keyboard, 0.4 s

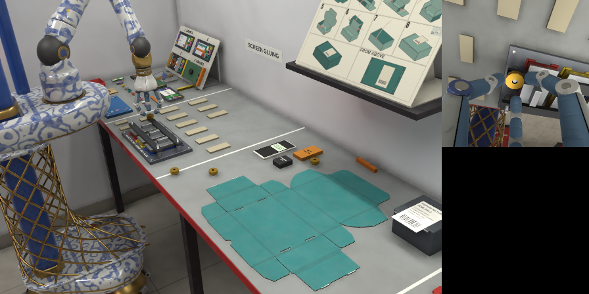R -334 728 1722, -1 100 -1, 23 -1 -97, 35, tips 0 -26 146, 23 10 146, -22 14 146. Base. Camera 808, -3 47 88, 100 7 0

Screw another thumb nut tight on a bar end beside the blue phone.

> d3 r25 w1 k1 q32 z5 index 0 1 0 middle -1 1 0
